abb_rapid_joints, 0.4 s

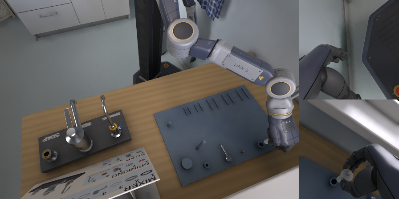R joints 30 75 -79 37 52 -51 48, 738 -332 916, 7 12 -99, 87 -50 0, 20, tips 15 28 124, 23 63 125, 6 63 125, -10 42 56, -22 41 51. L joints -11 -19 14 38 23 -12 -24, 82 240 435, -49 0 -87, -87 0 49, 96, tips 15 12 123, 21 -106 124, 4 -106 125, -13 -107 122, -28 -104 102. Torso joints 605. Base. Camera 527 -754 1505, -33 38 -86, 76 65 0
T_ROB_R: MoveAbsJ [29.5,75.0,-79.5,37.3,51.9,-51.4,48.1], vmax, fine, tool0;
T_ROB_R: g_MoveTo 20.4;
T_ROB_R: Set_thumb [15.4,27.5,124.0];
T_ROB_R: Set_index [23.5,62.8,125.1];
T_ROB_R: Set_middle [6.3,63.1,125.2];
T_ROB_R: Set_ring [-10.0,42.3,56.2];
T_ROB_R: Set_little [-21.8,41.4,51.0];
T_ROB_L: MoveAbsJ [-11.5,-18.9,14.3,37.6,23.4,-12.2,-24.4], vmax, fine, tool0;
T_ROB_L: g_MoveTo 96.0;
T_ROB_L: Set_thumb [15.0,12.0,123.1];
T_ROB_L: Set_index [21.1,-105.7,124.2];
T_ROB_L: Set_middle [4.0,-106.2,125.3];
T_ROB_L: Set_ring [-12.6,-106.9,121.5];
T_ROB_L: Set_little [-28.2,-104.4,102.2];
Set_torso [604.7];
Set_base [0.0,0.0,0.0];

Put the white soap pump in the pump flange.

T_ROB_R: MoveAbsJ [29.6,75.0,-79.5,37.4,51.9,-51.5,48.2], vmax, fine, tool0;
T_ROB_R: g_MoveTo 5.4;
T_ROB_R: Set_thumb [17.4,47.7,117.5];
T_ROB_R: Set_index [22.2,54.9,122.8];
T_ROB_R: Set_middle [5.6,52.4,121.0];
T_ROB_R: Set_ring [-10.5,41.8,56.8];
T_ROB_R: Set_little [-21.1,40.6,51.7];
T_ROB_L: MoveAbsJ [-11.6,-18.9,14.3,37.5,23.5,-12.2,-24.4], vmax, fine, tool0;
Set_base [-8.5,-22.7,-8.0];
